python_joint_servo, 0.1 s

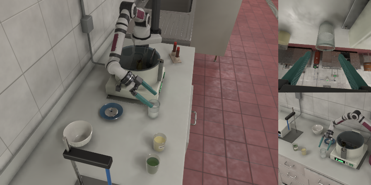R joints 31 55 79 38 76 -149, 509 -82 990, 38 68 -63, -87 49 0, 80. Camera 1198 -337 1679, -72 20 -66, 25 97 1
arm.servo_j([0.536, 0.961, 1.387, 0.664, 1.333, -2.607])
arm.gripper.move(0.080)

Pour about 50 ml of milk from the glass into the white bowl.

arm.servo_j([0.537, 0.971, 1.382, 0.666, 1.331, -2.611])
